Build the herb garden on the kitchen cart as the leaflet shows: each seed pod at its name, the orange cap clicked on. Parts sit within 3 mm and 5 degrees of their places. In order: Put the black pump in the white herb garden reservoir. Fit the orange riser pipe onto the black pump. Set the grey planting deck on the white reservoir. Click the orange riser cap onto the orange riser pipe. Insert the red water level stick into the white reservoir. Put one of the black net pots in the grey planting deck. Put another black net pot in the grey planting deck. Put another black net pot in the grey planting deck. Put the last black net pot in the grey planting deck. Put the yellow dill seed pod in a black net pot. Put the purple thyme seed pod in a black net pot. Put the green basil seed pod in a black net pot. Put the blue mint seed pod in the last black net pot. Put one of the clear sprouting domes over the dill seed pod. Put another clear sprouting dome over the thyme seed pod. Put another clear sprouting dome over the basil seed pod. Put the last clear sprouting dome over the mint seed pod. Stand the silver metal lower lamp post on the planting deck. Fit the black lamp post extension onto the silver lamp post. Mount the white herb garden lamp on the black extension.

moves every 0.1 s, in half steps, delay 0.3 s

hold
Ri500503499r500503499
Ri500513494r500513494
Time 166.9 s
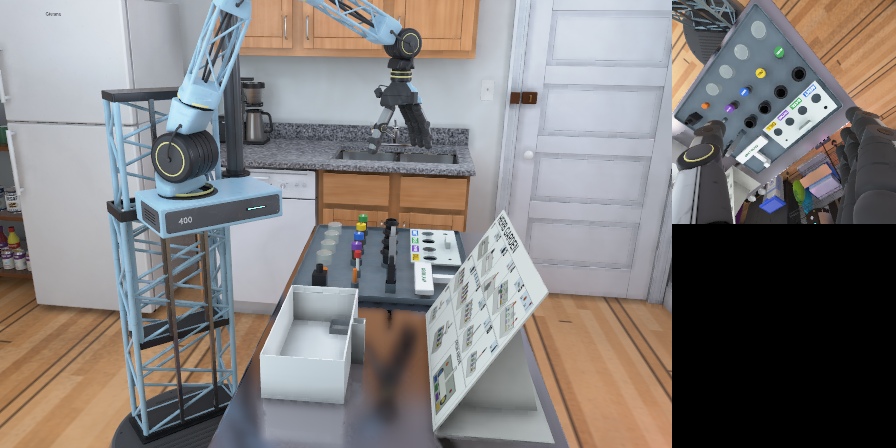C518 R547573670500600499581501558152t500408676i530590678m500590678r470590678e449461628

Ri500520490r500520490
Ri500528482r500528482
Ri500522485r500522485
Ri500515489r500515489
Ri500508494r500508494
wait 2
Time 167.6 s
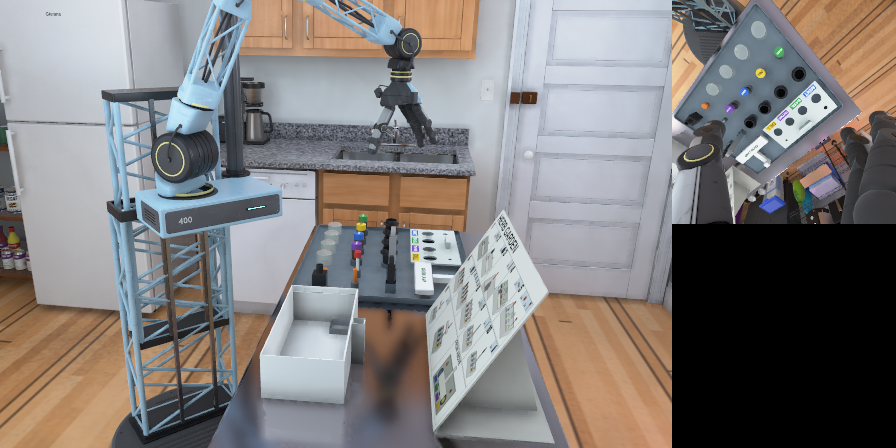C518 R547573670500600499581501558152t500407676i530617663m500590678r470617663e449461628

R493504492500504500500t500504500m500497500
R484512478500510500500t500507500m500493500
R475516467500520500500t500510500m500490500
R471518462500532500500t500511500m500489500
R471520462500538500500t500510499m500490499
R471522462500540500500t500508499m500490499
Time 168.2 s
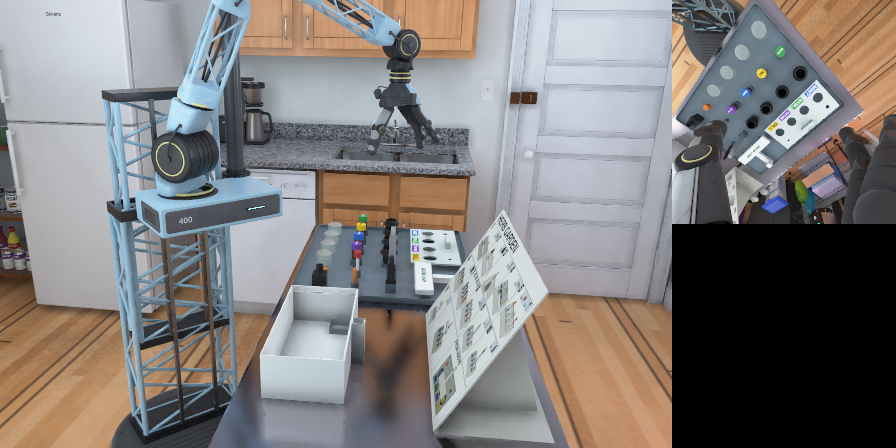C518 R546575668499600499583501556152t500411676i530625657m500587679r470625657e447460628

R472522460500538500500t500506499m500490499
R471520459500540500500t500506500m500489500
R469520460500540500500t500507500m500489500
R469520460500540500500t500508500m500488500
R471522462500538500500t500508500m500488500
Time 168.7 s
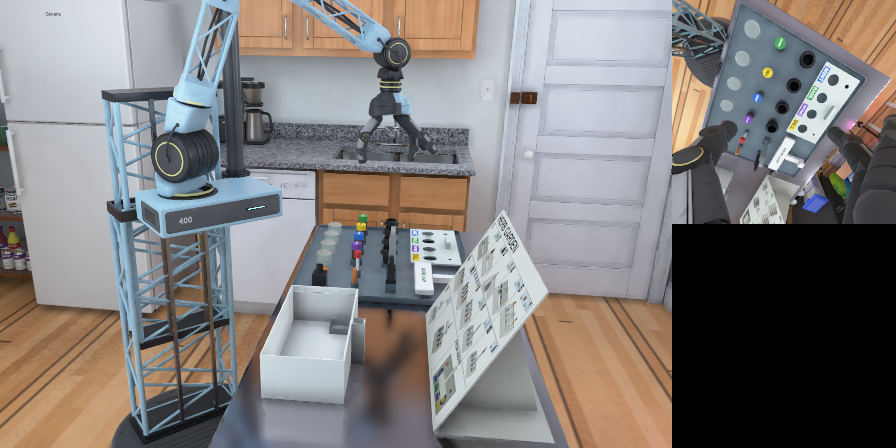C518 R538580658500600500596501526122t500425676i530625657m500570678r470625657e440458629

R471522462500538500500t500509500m500488500
R469522460500538500500t500509500m500488500
R469522460499540502500t500509500m500488500
R471522462499540502500t500509500m500488500
R471524462500540500500t500509500m500488500
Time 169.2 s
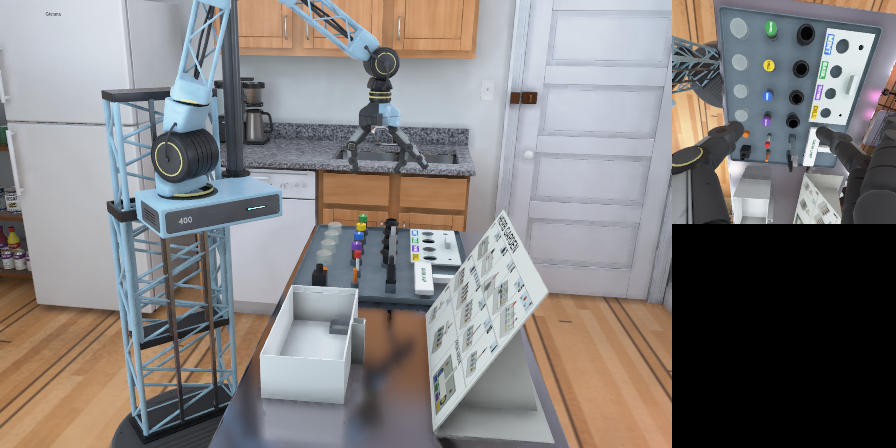C518 R531586648500600500600500490095t500434676i530625657m500553678r470625657e434456630

R472522460500538500500t500509500m500488500
R471522459500538500500t500510500m500488500
R472524460497538500500t500511500m500496500
R472524460497540500500t500512500m500496500
R472524460500540500500t500512500m500497500
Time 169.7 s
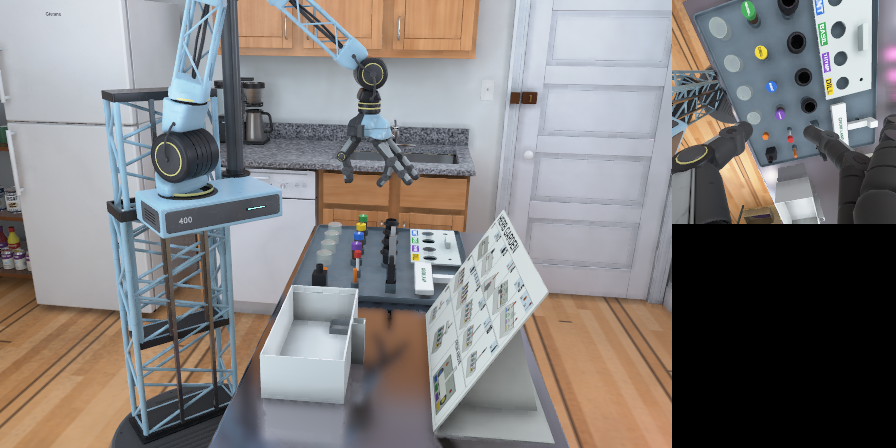C518 R523592638499600500590501456066t500446676i530625657m500535678r470625657e430455631

R473524458500540500500t500512500
R472524460500540500500t500512500
R474524461497538500500t500503499i500499501m500494499r500499501
R472524460497538500500t500510497i500496503m500483495r500496503
R472526460500538500500t500502500i500499500m500500501r500499500
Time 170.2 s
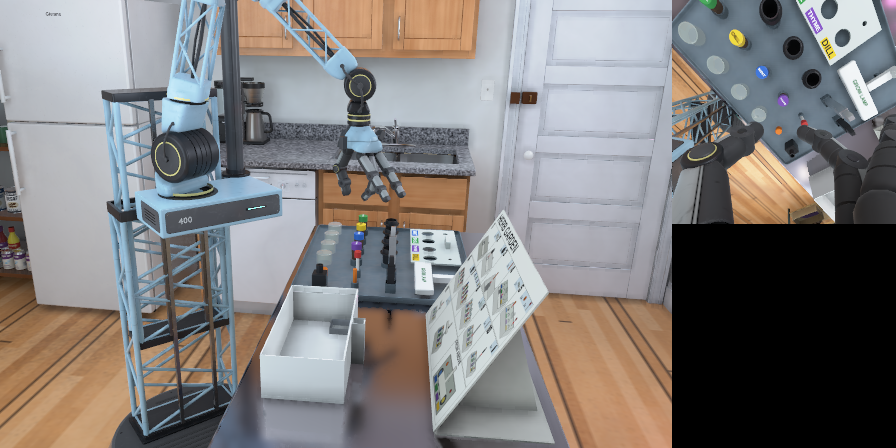C518 R516598627499600500568500427043t500462676i530625657m500527678r470625657e428454630

R471526462500540500500t500503500m500501500
R474526461497540500500t500501501i500503497m500510503r500503497
R474526461497540500500
R474526461500540500500i500501500r500501500
R472526460500538500500
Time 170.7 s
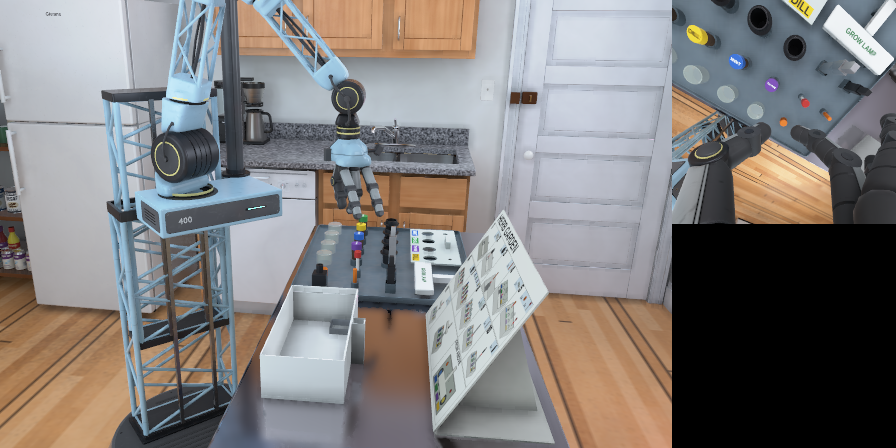C518 R509605617499600500538500407028t500470675i530622658m500521677r470622658e427454629

R472528460497538500500
R476528462497538500500
R474530464500540500500
R473530463500540500500
R476532462497540500500
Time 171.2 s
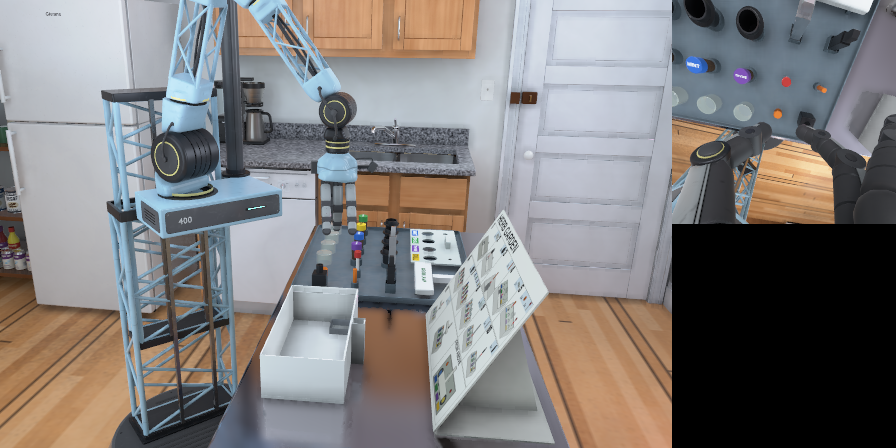C518 R502612607498600499503499400032t500471676i530625657m500527678r470625657e429455626

R477532463497538500500
R478536469499538502500
R480536473498532499500
R485536479498522499500
R492526487498510499500
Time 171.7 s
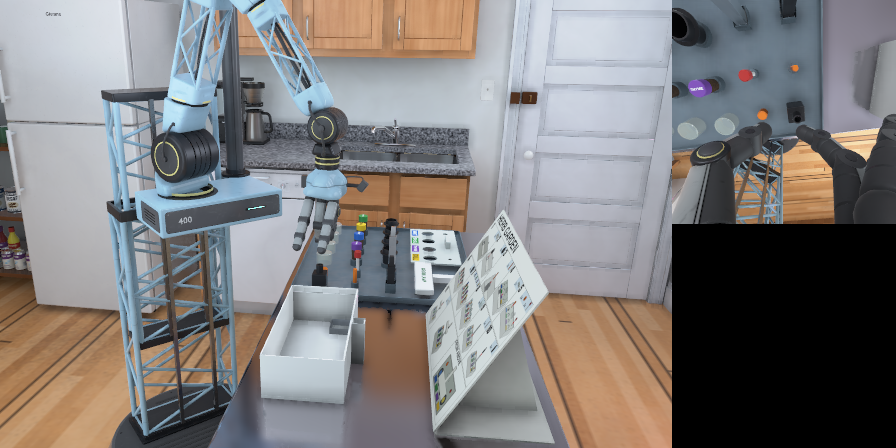C518 R495620598498600499467498405032t500471676i530624657m500527678r470624657e433457622

R496512495499504502500
hold
hold
R500500500m500499500
R500510497500500497500
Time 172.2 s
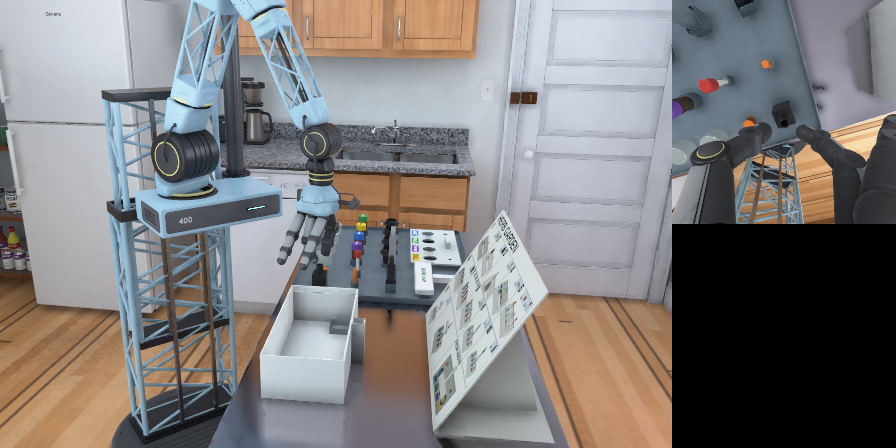C518 R492627593497600499451498413032t500471676i530624657m500527678r470624657e439459618

R501520496500498497500t500503499m500494498
R500526497t500501500m500498500
R501526498t500501500m500497499
R500520500t500505499i500498502m500492498r500498502
R500514500t500502500i500500499m500499500r500500499
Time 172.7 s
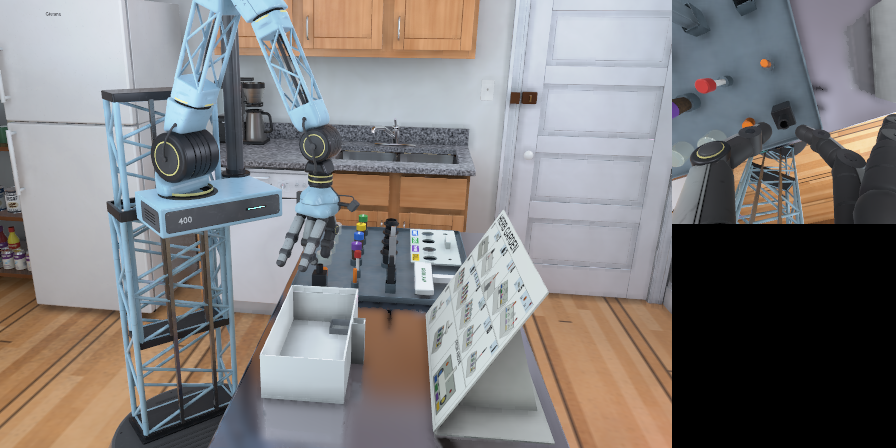C518 R492629593498600499452498412030t500472676i530624657m500525678r470624657e440460617

R498508499t500505501m500497501
R500506500t500507501m500499502
R500502500t500509501m500497501
Rt500505500m500495500
Rt500501499m500498499
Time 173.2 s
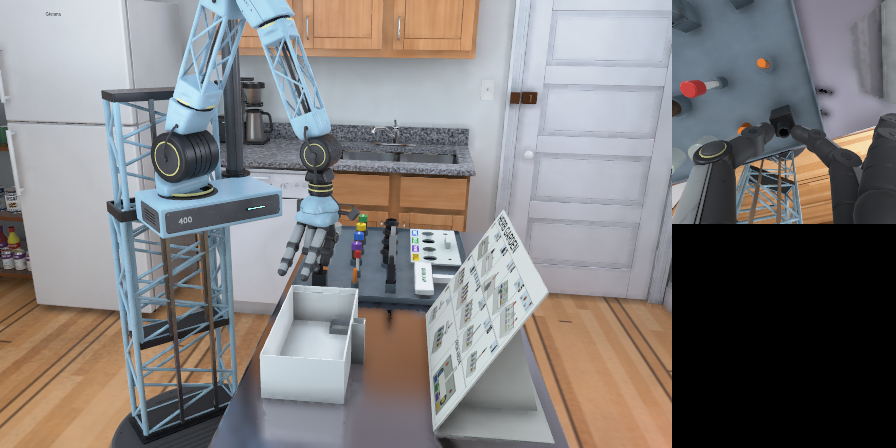C518 R492634593498600499452498412022t500475675i530621660m500520677r470621660e445462614

Rt500507497i500503497m500487495r500503497
Rt500514494i500499500m500477490r500499500
R500494500t500518492i500496504m500473487r500496504
R500486500t500518492i500494504m500473487r500494504
R502474494t500519492i500495503r500495503
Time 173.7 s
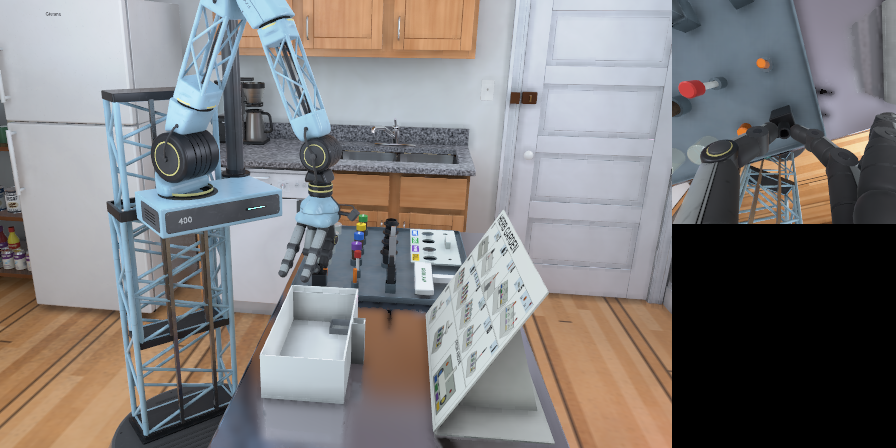C518 R492635593498600499452498412013t500481676i530619662m500517678r470619662e445462614

R503464485t500518492i500493504r500493504
R508444466503500500500i500492505r500492505
R511428448i500492505r500492505
R514418433i500492505r500492505
R516422430502500501500i500493504r500493504
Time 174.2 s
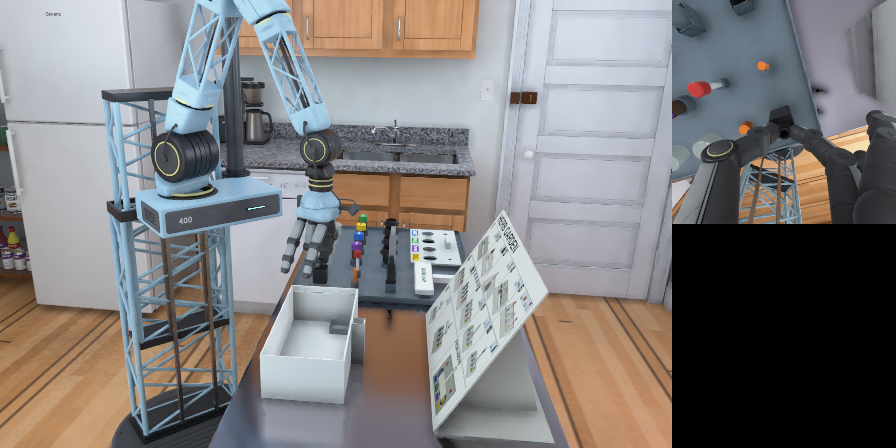C518 R492630591498600499452498412010t500482675i530610668m500516677r470610668e441460616

R518426424
R520432418502500501500
R520436415503502500500
R520444411504502501500
R522458405
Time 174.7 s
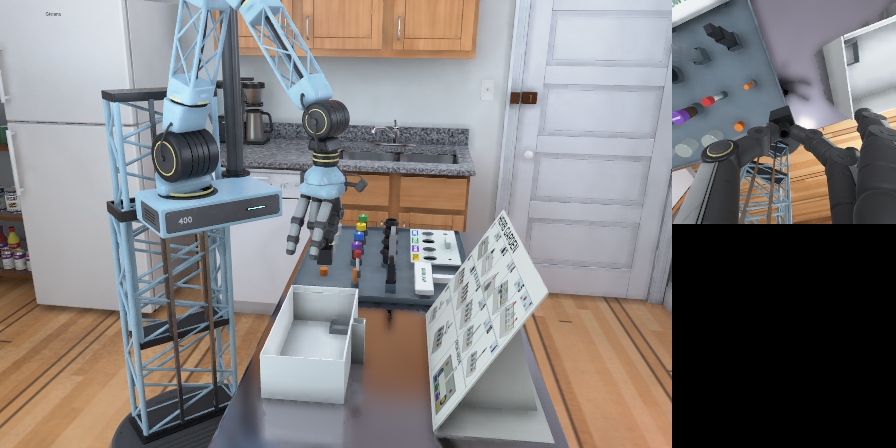C518 R496610575498600500452500412010t500482675i530599675m500516677r470599675e430456617

R523476400
R522508405502500501500
R520538411e541534426
R516570430
R511588451501500498500
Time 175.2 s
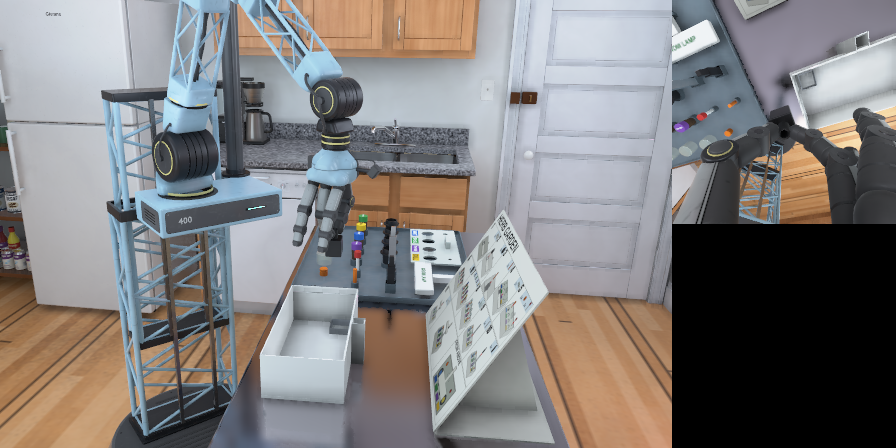C518 R501598551498600503451502413010t500482675i530598675m500516677r470598675e432459610

R506598472501500498500
R505598484
R502582494
R500560500
R499530502
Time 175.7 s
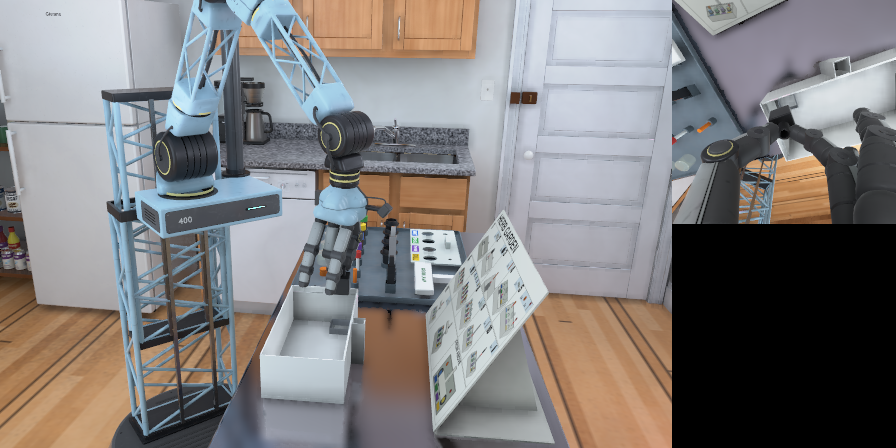C518 R505615535497600506451504413010t500482675i530598675m500516677r470598675e444469591

hold
hold
R499500502
hold
R498504499
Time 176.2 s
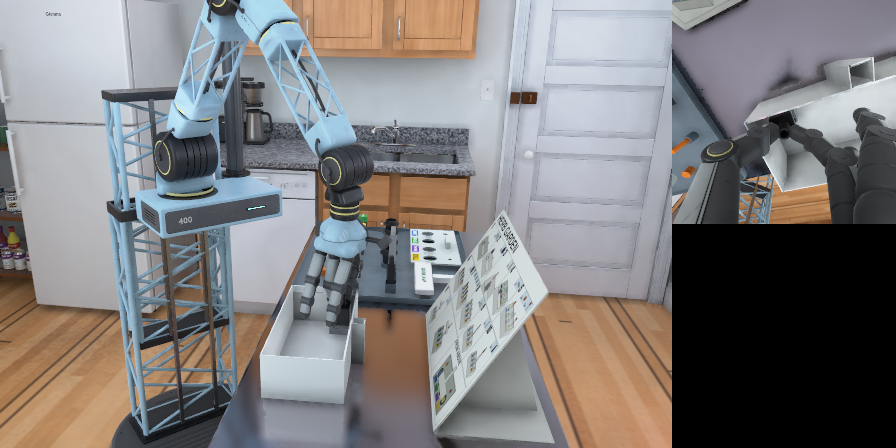C518 R505629534498600506451504413010t500482675i530598675m500516677r470598675e450475585

R498506499
R498510499
R498512499
R497512500
R499510502
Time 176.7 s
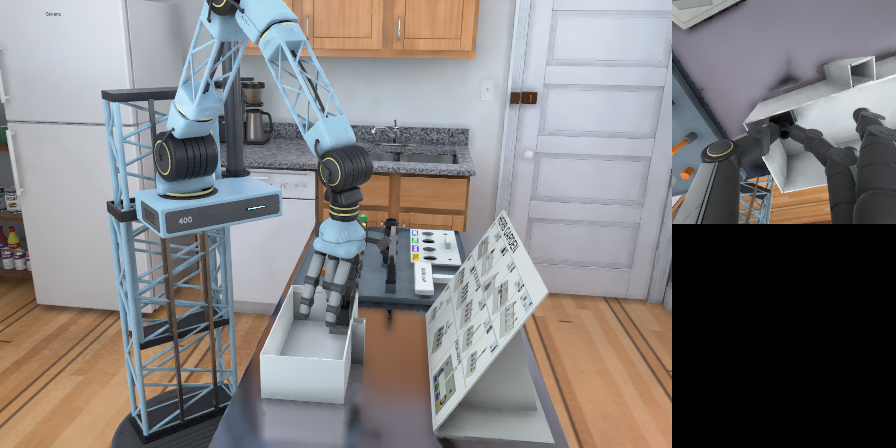C518 R505629534498600505451504413010t500482675i530598675m500516677r470598675e450475585

R500510500
R500510500
R500510500
R500508500
R500506500
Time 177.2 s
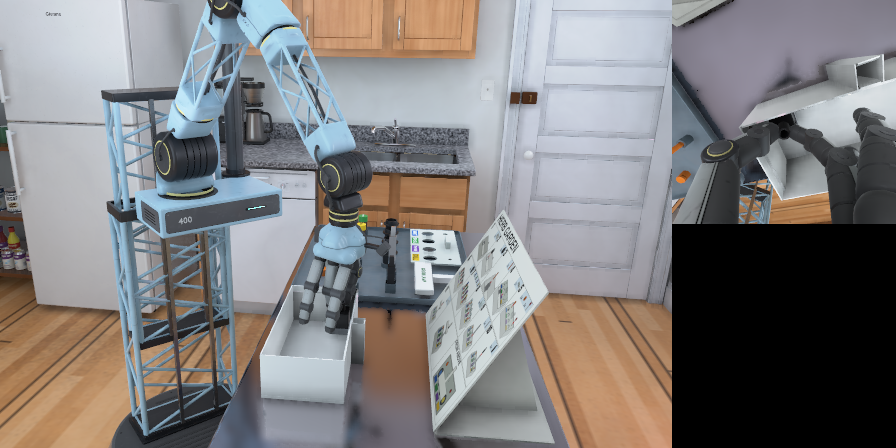C518 R505632534498600505451504413010t500482675i530598675m500516677r470598675e451476584

hold
hold
Rt500509497m500486495
R500500500t500499500m500499500
Rm500501500
hold
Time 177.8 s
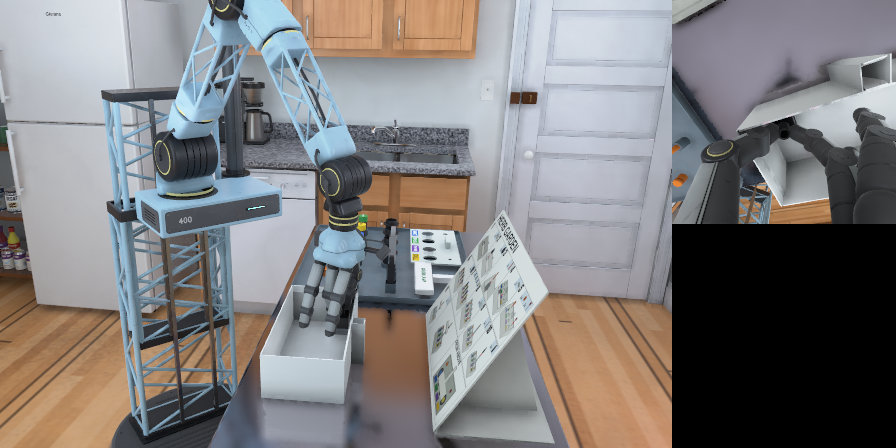C518 R505634534498600505451504413011t500482675i530598675m500516678r470598675e452477583

Rt500499500
Rm500500499
Rt500495500m500504500
Rt500494500
Rt500494500m500504500
R500498503t500494500m500501500
R502480504
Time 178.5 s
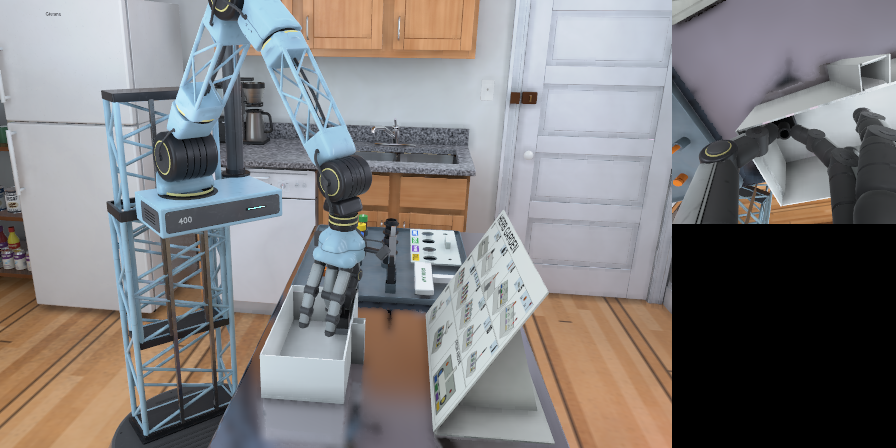C518 R505634534498600505451504413017t500480675i530598675m500520678r470598675e452477583

R502460504m500499500
R503452512498496499500
R504458525499492502500t500501501i500513492r500513492
R507468548497482500500i500519488m500501500r500519488
R510476567496472502500i500520487r500520487
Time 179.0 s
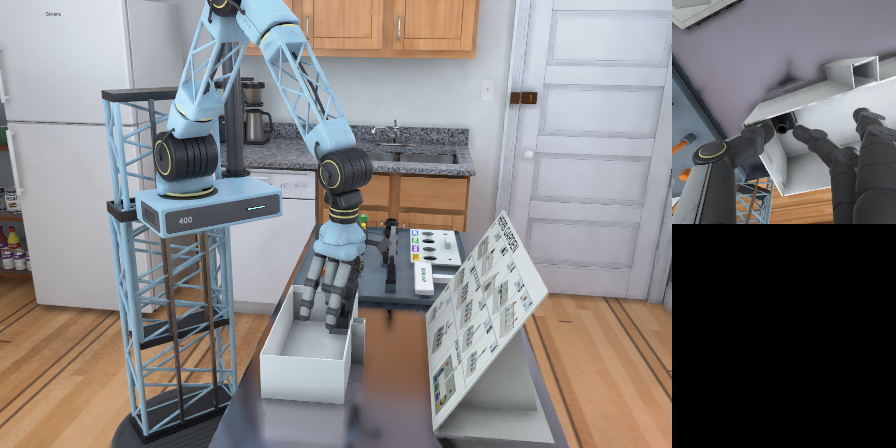C518 R505629534498600505451504413024t500475675i530598675m500522678r470598675e450475585

R511480580494466501500i500514489r500514489
R514486582494464501500i500509493r500509493
R513492584496464499500
R513494584496464499500
R511498583496464499500i500505496r500505496
